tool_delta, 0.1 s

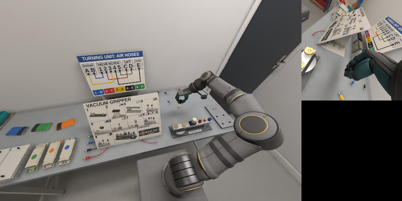R 198 490 459, 1 100 0, -98 1 21, 9, tips 13 25 105, 18 48 106, 4 48 105. Base. Camera 1518, 0 72 69, 100 0 0

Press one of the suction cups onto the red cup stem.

R489490496500500524491t502515496i499489496m500495498
